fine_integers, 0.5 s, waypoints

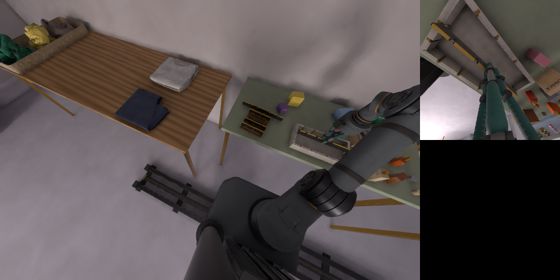R 595 -226 62, 0 3 -100, 100 -1 0, 11. Base. Camera -3 196 753, 42 20 -89, 43 -90 0
59473,-22560,6156,-22112,-21945,-332,1084,0,0,0

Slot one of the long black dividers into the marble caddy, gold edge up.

59507,-22317,3644,-22278,-22097,-68,678,0,-15,-1
